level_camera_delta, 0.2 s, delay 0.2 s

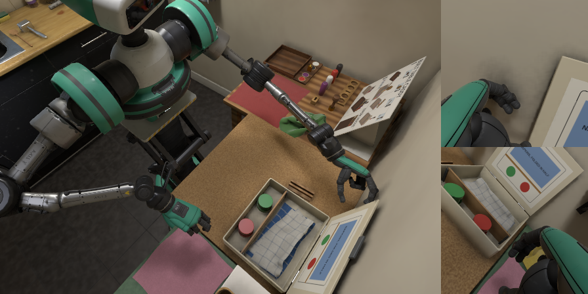R -127 775 219, 10 99 -9, 90 -13 -41, 44, tips 15 17 125, 23 76 126, 7 76 126, -10 40 66, -22 39 60. L 361 724 265, -7 57 -82, -96 17 20, 50, tips 15 -14 124, 24 -79 125, 7 -79 125, -10 -40 66, -21 -39 60. Base. Camera 926, -6 84 55, 100 7 0

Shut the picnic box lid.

R500500500500500500499t500500500i500500500m500500500r500500499l500500500 L492501487500500500487t500490500i500508500m500509500r500500500l500500500
